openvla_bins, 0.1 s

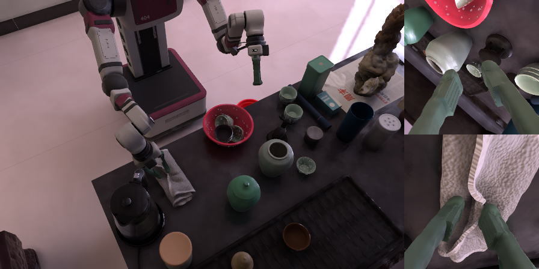R -139 128 1089, 39 58 71, 82 -57 1, 19. L 198 -191 1119, 9 98 18, 25 -20 95, 24. Camera 1021, 0 -54 -84

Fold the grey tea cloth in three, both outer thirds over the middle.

121 127 128 123 117 134 57 128 128 128 128 128 128 60
